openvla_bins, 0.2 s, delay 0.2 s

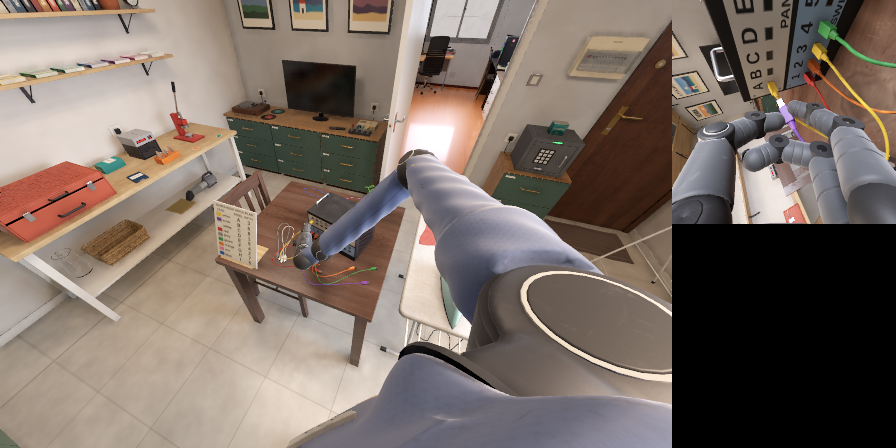R -149 40 1151, -9 -37 93, -23 91 34, 0, tips 0 -11 166, 15 13 176, -15 -25 119. Base. Camera 1732, 0 -72 -69

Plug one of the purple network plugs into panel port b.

130 127 129 135 121 134 0 128 128 128 128 128 128 128 128 128 128 128 128
